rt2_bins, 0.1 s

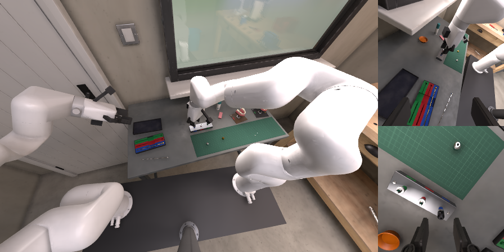R 420 -114 91, 0 3 -100, -64 77 2, 40. L 362 212 260, 12 -78 -62, -83 -42 36, 89. Camera -30 -11 694, 57 -8 -82, -15 -99 0

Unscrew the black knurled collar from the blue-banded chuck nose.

0 128 128 127 127 129 127 141 128 128 128 128 128 128 0
